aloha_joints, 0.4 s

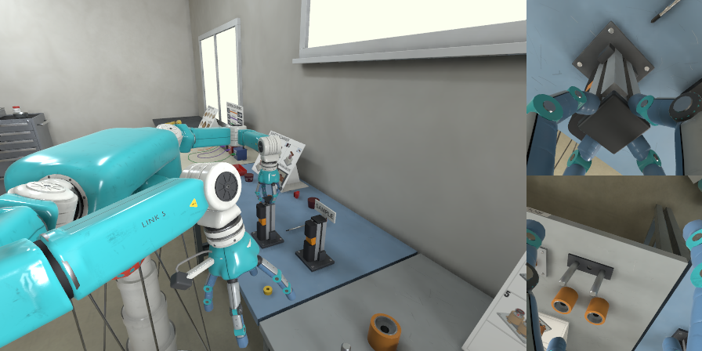R joints 75 83 -58 123 91 -88 -32, 420 -326 1088, 24 -3 -97, 0 100 -3, 126, tips 0 -73 123, 72 0 123, 0 72 123, -72 0 123. L joints 64 62 -56 112 -94 95 91, 424 261 985, -1 1 -100, 87 50 -1, 34, tips 0 23 122, 24 0 122, 0 -24 122, -23 0 122. Torso joints 481. Base. Camera 470 -660 1450, -7 93 -37, 100 7 0
[1.117, 1.076, -0.986, 1.952, -1.642, 1.658, 1.595, 0.27, 0.000, 0.023, 0.122, 0.024, 0.000, 0.122, 0.000, -0.024, 0.122, -0.023, 0.000, 0.122, 1.311, 1.450, -1.007, 2.149, 1.588, -1.538, -0.558, 1.00, 0.000, -0.073, 0.123, 0.072, 0.000, 0.123, 0.000, 0.072, 0.123, -0.072, 0.000, 0.123, 0.481, 0.000, 0.000, 0.000]

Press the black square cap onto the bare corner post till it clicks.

[1.106, 1.072, -0.992, 1.953, -1.656, 1.648, 1.596, 0.15, 0.000, 0.004, 0.111, -0.005, 0.001, 0.105, 0.000, 0.004, 0.106, 0.005, 0.001, 0.106, 1.311, 1.450, -1.007, 2.149, 1.588, -1.538, -0.558, 1.00, 0.000, -0.073, 0.123, 0.072, 0.000, 0.123, 0.000, 0.072, 0.123, -0.072, 0.000, 0.123, 0.481, 0.000, 0.000, 0.000]
